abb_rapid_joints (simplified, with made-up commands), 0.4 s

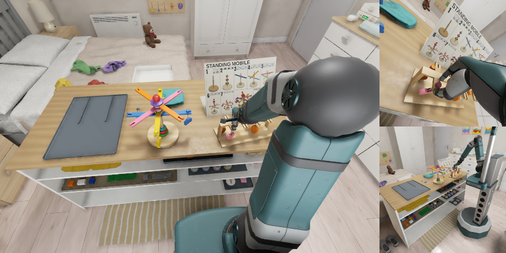R joints 13 12 132 -3 0, 515 -90 913, 3 0 -100, 97 -23 3, 14, tips 15 27 124, 15 67 126, 7 44 74. Torso joints 577. Base. Head -6 50. Camera 17 166 1525, 64 -6 -77, -10 -100 0
MoveAbsJ [13.1,12.2,132.3,-3.1,0.1], v10, fine, tool0;
g_MoveTo 13.7;
Set_thumb [15.4,26.9,124.4];
Set_index [15.4,67.4,125.9];
Set_middle [6.7,43.8,74.0];
Set_torso [577.1];
Set_base [0.0,0.0,0.0];
Set_head [-5.5,50.0];

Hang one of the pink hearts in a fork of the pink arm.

MoveAbsJ [13.1,12.2,132.4,-3.2,0.1], v10, fine, tool0;
g_MoveTo 5.4;
Set_thumb [15.4,31.9,124.4];
Set_index [15.4,59.3,125.0];
Set_middle [6.7,43.9,74.2];
Set_base [-0.1,0.0,0.0];
Set_head [-5.6,50.0];
